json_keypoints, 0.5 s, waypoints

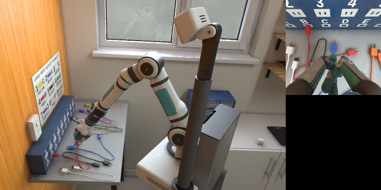R 601 212 71, 43 34 -84, -18 -88 -45, 25, tips 0 24 108, -22 9 82, 17 24 147, 4 -8 129, -27 -9 146. Base. Camera -285 825 944, 51 -71 -48, -80 -60 5
{"arm": {"points": [548.8, 171.3, 171.1, 605.1, 231.3, 80.9, 596.9, 191.8, 60.7], "thumb": [0.0, 23.7, 108.4], "index": [-22.3, 9.2, 81.5], "middle": [17.1, 23.6, 146.6], "ring": [4.3, -7.7, 128.6], "little": [-27.4, -9.2, 146.4]}, "base": [0.0, 0.0, 0.000]}

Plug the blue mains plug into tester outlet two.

{"arm": {"points": [548.8, 171.3, 170.7, 605.4, 232.9, 81.3, 596.6, 190.3, 59.6], "thumb": [0.0, 28.2, 100.4], "index": [-19.5, 6.9, 93.6], "middle": [14.1, 19.6, 146.6], "ring": [9.0, -11.8, 121.9], "little": [-23.4, -7.1, 146.4]}, "base": [0.1, -0.1, 0.000]}
